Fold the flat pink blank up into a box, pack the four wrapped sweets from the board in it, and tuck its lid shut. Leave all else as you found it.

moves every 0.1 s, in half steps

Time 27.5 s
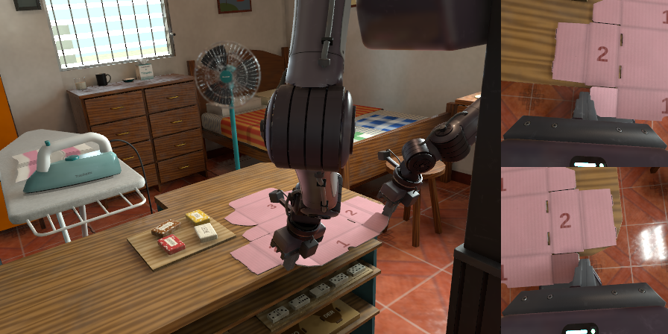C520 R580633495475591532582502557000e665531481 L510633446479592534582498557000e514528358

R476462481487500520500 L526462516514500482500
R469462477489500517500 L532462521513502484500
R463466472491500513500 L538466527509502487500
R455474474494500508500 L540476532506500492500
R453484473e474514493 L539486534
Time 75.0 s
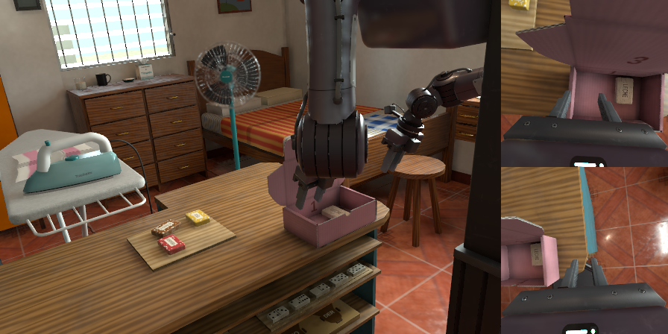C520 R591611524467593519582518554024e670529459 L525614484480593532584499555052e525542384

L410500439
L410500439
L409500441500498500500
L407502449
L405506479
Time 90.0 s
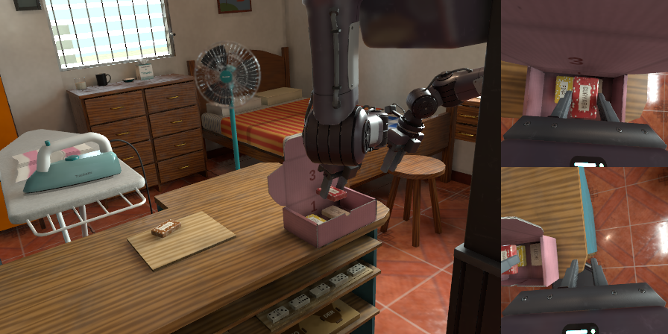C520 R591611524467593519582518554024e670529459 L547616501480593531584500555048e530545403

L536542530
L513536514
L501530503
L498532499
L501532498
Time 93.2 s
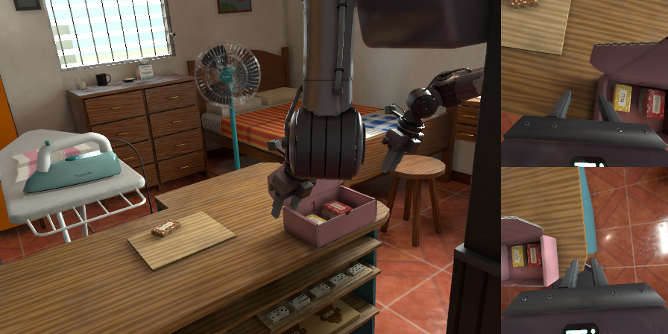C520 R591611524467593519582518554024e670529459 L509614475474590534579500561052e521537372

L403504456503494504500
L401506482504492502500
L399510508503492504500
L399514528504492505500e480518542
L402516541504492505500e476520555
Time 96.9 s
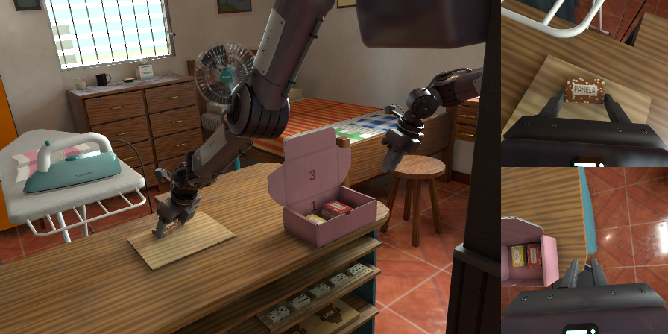C520 R591611524467593519582518554024e670529459 L431632499457584532560500580075e500537419

L543440470500502500500
L564440459500504500500
L584454456500506500500e537512404
L594472454500510500500e536504410
L600486455500512500500e537498418
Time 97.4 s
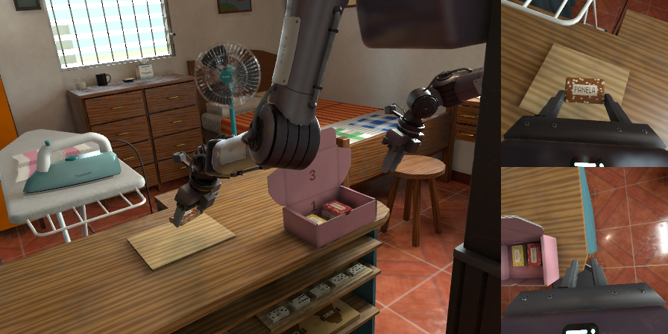C520 R591611524467592519582518554024e671529459 L450619488458584534564500577075e510541393

L598490455500510500500
L600488455500510500500
L599488453502512501500
L599488453502512501500
L598488455500510500500
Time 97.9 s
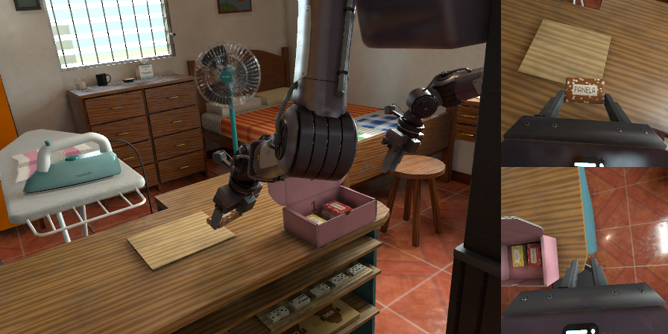C520 R591611524467593519582518554024e670529459 L477616475462584539571500570075e518537372

L601488463500510500500
L605490476500512500500
L604492500500510500500
L600496530500510500500
L596498550500510500500
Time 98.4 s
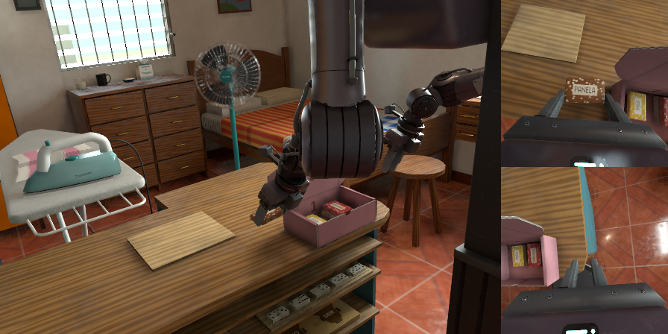C520 R591611524467593519582518554024e670529459 L505614472466584542578500563075e524535367

L595500556500508500500
L593498560500508500500e527526560
L593498560500510500500
L581510552500508500500
L565534541500506500500
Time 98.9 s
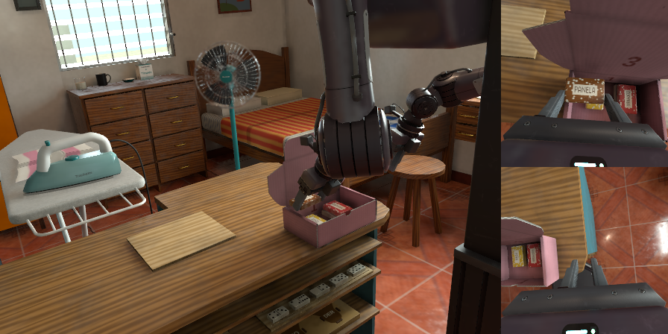C520 R591611524467593519582518554024e670529459 L530615488470584545583500556075e533542383

L542544524
L516536508
L499526497
L489520490
L489518490
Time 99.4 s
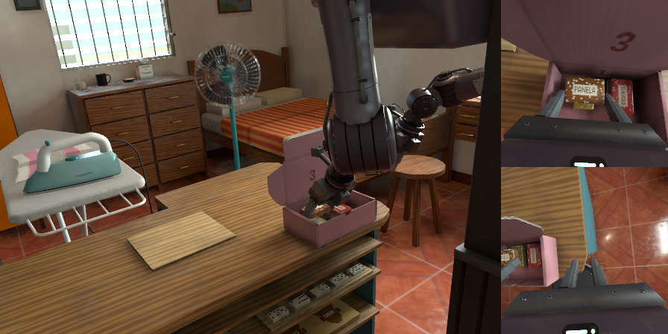C520 R591611524467593519582518554024e670529459 L534624491470584545584500555075e536543388

L496518495
L501518498
L501520498
L501516498
L501508498
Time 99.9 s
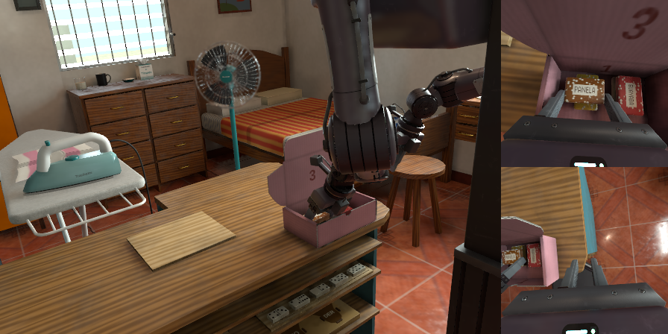C520 R591611524467593519582518554024e670529459 L534630491470584545584500555075e537543390

hold
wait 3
L499498497500500500504
hold
Le484500501
Le463502506
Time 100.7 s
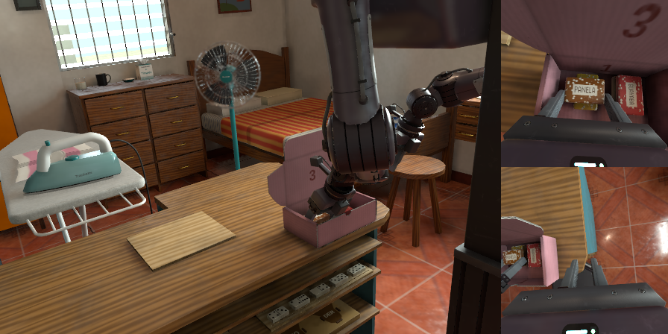C520 R591611524467593519582518554024e670529459 L534630491470584545584500555075e536543390

Le452504509
Le451502511
L498492499499500497500e455500508
L498468499492500494500e469498499
L499446497485500490500
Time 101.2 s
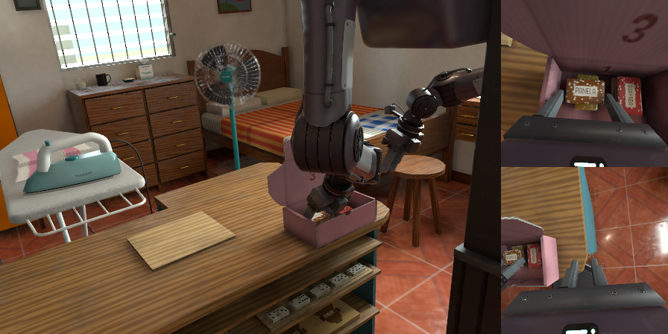C520 R591611524467593519582518554024e670529459 L534627491472586543584500555079e524544392

L497430494482502484500
L483428484483502480500
L463444472495500479500
L445462458507500479500
L437470451511500479500
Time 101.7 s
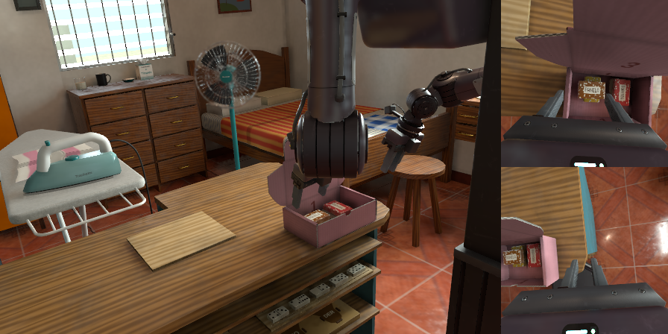C520 R591611524467593519582518554024e670529459 L527611486489593536583489554079e526540379

L436470450511500479500e562474438
L437472453511500479500
L438474454512502481500
L447478459509502482500
L461484466507500488500
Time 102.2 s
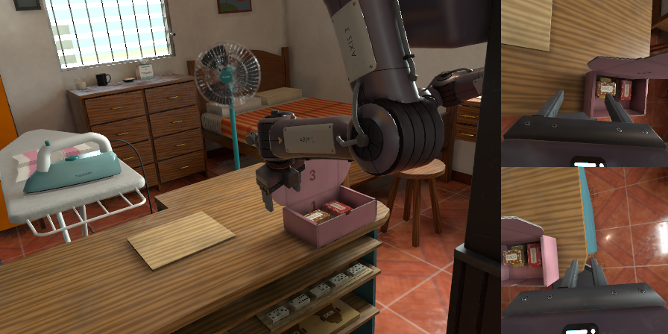C520 R591611524467593519582518554024e670529459 L510604474506589545580469552079e543536372

L482492482504500493500
hold
L498498499
hold
hold
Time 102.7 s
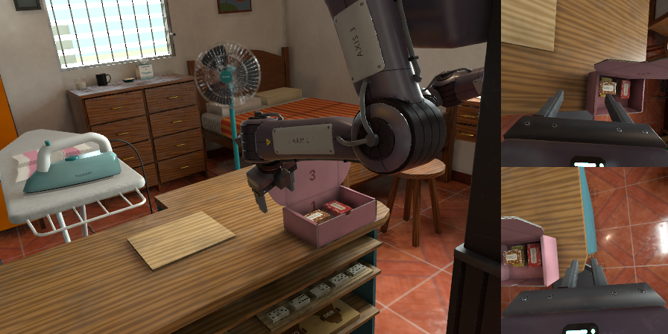C520 R591611524467593519582518554024e670529459 L507603472509588546579465551079e544537373

L498466508504504488460e471514521
L494430515506506476460e443526544
L490416515506506471460e413524545
L490418515506506471500e371506514
L494414520505508469460e328480487
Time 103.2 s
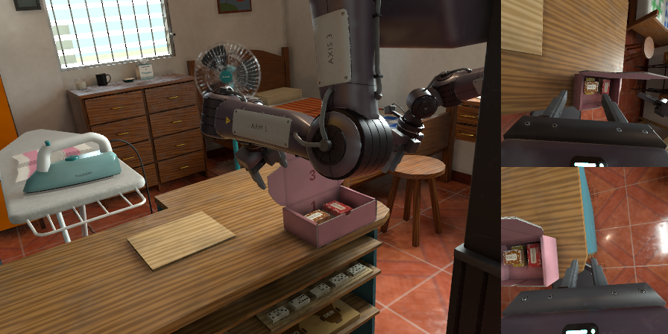C520 R591611524467593519582518554024e670529459 L506587476526583550573449546059e526541379

L502406526505510464460e319456491
L517418541502512467460e349454520
L539448563497512476463e389466557
L556476579492512485500e417476581
L563492583491512491500e437480594
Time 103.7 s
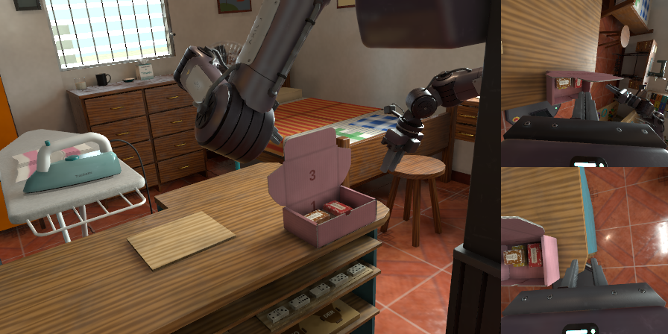C520 R591611524467593519582518554024e670529459 L513570490550574544562433541000e490531389

L560498575492510494500e454482591
L552498564492508494500e465480583
L534498543496506495500e477484560
L514498516e491492527
hold
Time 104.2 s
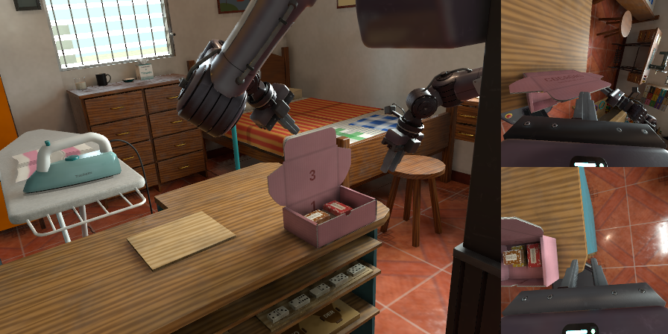C520 R591611524467593519582518554024e671529459 L524570505556574536562433541000e482527406

hold
hold
R492494503495498506476 L502510496
R485488508489496512500 L505520491e495496493
R484484510486494513500 L513514480e488490480
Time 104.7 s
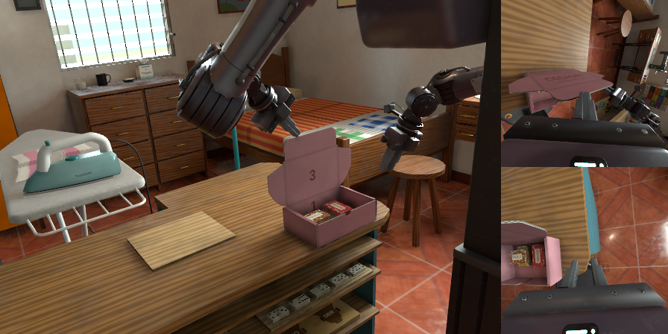C520 R589610525463592515581524554024e669530461 L525572504556574537562433540000e482527405

R483484507487494511500 L522508466e491492470
R483484507487494511500 L527512458
R483482507486494513500 L528518456
R483482507486496513500 L525526461
R483484507486496513500 L519534467
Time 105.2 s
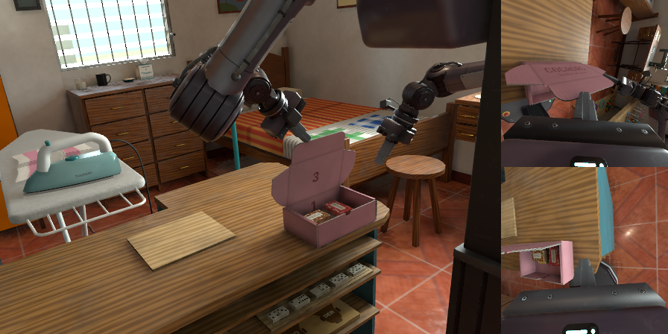C520 R584606527452588502574540554000e665533468 L531574494557573537562432540000e481526396

R482484509486494513500 L517540473
R481484510487494511500 L514548478
R478484511487494511500 L507550488
R477484509488494514500 L504544493
R473484508488492514500e487496543 L502538496
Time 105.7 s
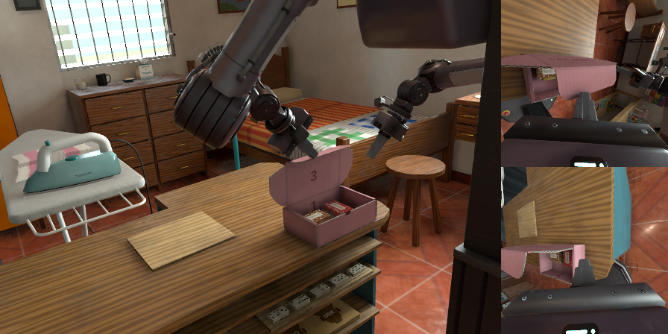C520 R579601530441580489565555552000e660534477 L534584490557574536562432540000e484528391

R471484507489492512500e489490555 L499526497
R468484510491490509500e487488559 L494488503
R465488511491490509500e482490556 L483454507
R468492510494492508500e480492546 L460444499
R477494506495494504500e485494533 L438456485
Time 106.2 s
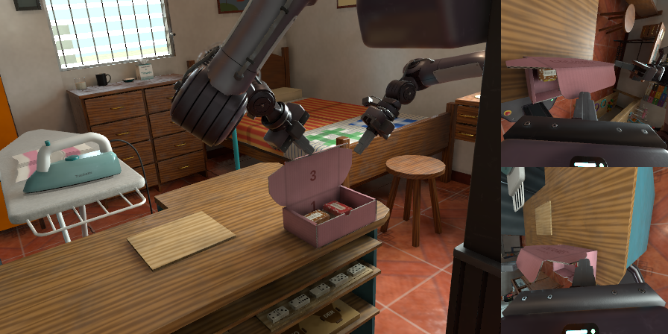C520 R570598533436573477555565552000e657532491 L530579491556574537562433540000e482526392

R487494500e491496518 L420478472
L412502465504500502500
L415528473508500506500
L421548488513500509500e502494479
L431566498517500511500e513508489
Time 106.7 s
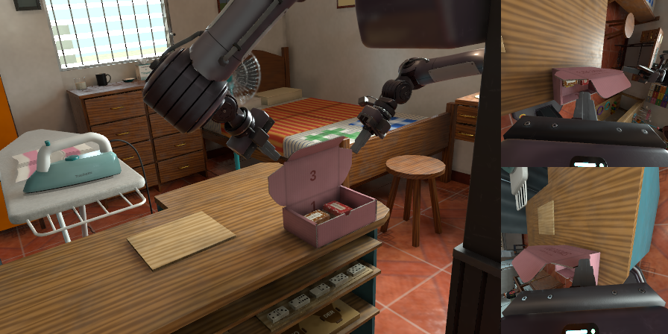C520 R568598533435572475554566552000e656531493 L507582485554574541565433537000e477519384

L444572504517500511500
L468570510513500509500
L489558512511500508500
R501498498 L500532509
L502510501501498503500
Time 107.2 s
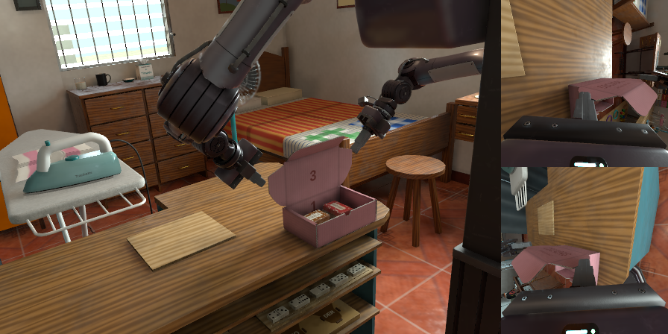C520 R568598534435572475554566552000e656531493 L499598488549572549569434529000e480523385

hold
hold
R491500486 L512498502
R483500476 L522498505
R487502477 L521500502
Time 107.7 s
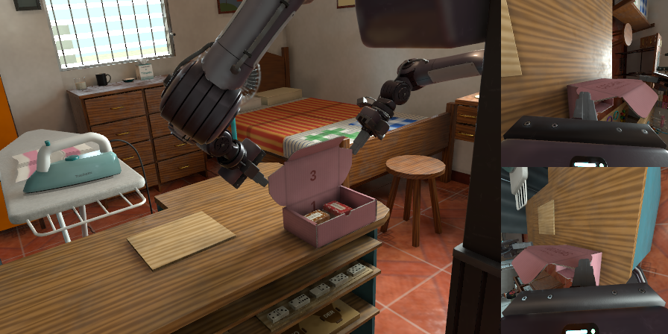C520 R567598531436573476554566552000e656532492 L501598489548573549570434529000e481524385

R492502480 L518502496
R495502475 L523504491
R498502470 L527504487501502498500
R503504468 L529504484
R513502471 L525502477
